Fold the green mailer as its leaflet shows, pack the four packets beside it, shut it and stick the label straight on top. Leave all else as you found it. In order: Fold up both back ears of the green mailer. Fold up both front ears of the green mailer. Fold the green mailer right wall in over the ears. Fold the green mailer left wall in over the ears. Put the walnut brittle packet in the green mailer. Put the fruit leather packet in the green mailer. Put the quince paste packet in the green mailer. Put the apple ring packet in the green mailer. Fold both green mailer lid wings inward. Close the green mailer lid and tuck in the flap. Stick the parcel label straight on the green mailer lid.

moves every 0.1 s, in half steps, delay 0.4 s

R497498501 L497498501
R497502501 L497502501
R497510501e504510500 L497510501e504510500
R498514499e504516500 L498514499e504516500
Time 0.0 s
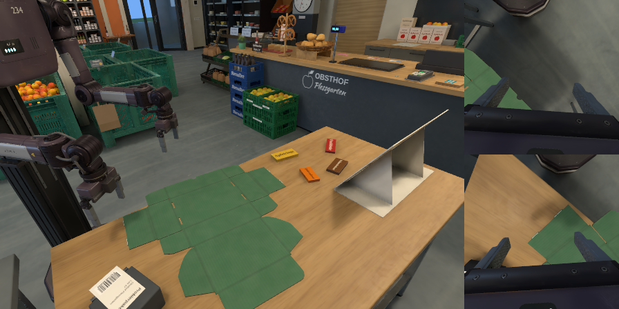C531 R400628394500600500522500598110e310571411 L426625491500600500522500598110e339571519

R500508500e504512500 L498508499e505512498
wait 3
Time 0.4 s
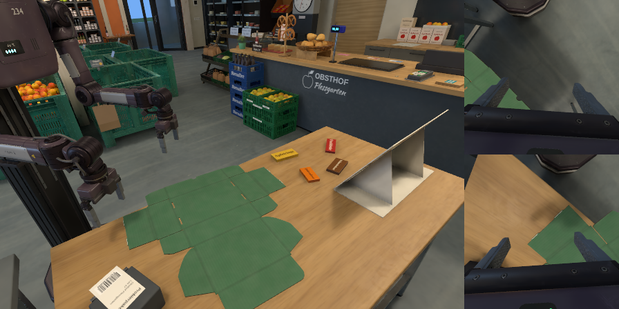C531 R399629394500600500522500598110e310572411 L426627492500600500522500598110e339572519

hold
hold
hold
B501501499
B503505495
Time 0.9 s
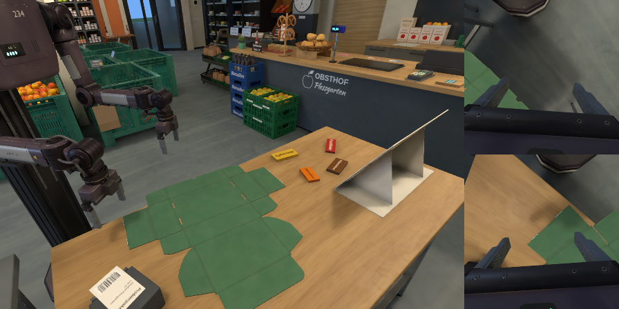C531 R400630394500600500522500598110e310574411 L426627491500600500522500598110e339573519

B506512489
B509519482
B513526475
B517532469
B521537464
B524542459
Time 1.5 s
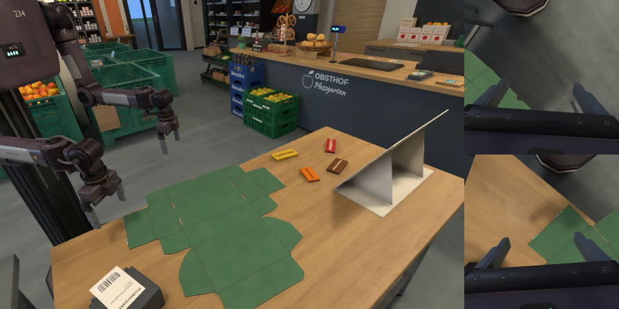C531 R400630394500600500524500597110e311574413 L428627491500600500524500597110e342573520

B526547454
B528551450
B531554447
R499498504 B533557444
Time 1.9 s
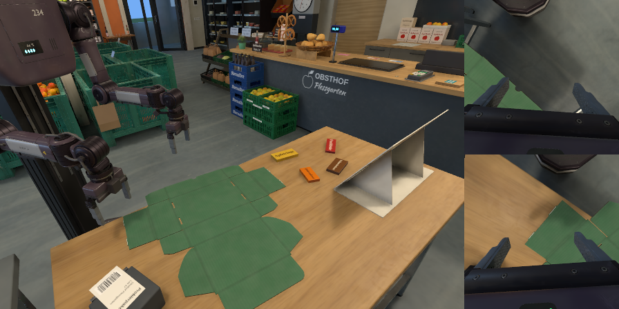C531 R403630397500600500533500595110e316574424 L440627491500600500533500595110e357573527

B534559442
B534560441
B534560440
B534560441
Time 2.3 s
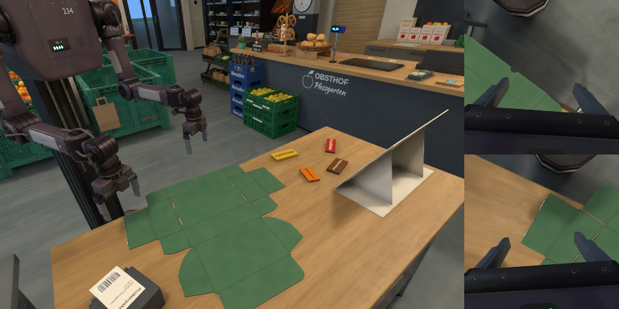C531 R408630401500600500547500588110e327574440 L459627488500600500547500589110e383573537

L497498501 B534559442
B533557444
B531554446
B529551450
